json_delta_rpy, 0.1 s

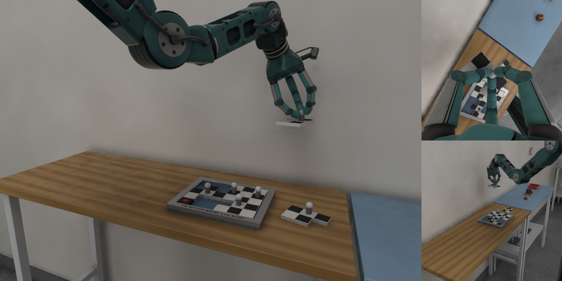R 431 -520 235, -13 -41 -90, -95 31 0, 9, tips 0 -12 151, 12 7 152, -11 6 152. Camera -274 -293 328, 97 0 -24, 0 -100 1

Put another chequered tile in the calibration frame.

{"arm": {"position": {"x": 1.6, "y": 8.4, "z": -4.4}, "rotation": {"roll": -0.1, "pitch": 0.0, "yaw": 4.1}, "grip": 0.00}}
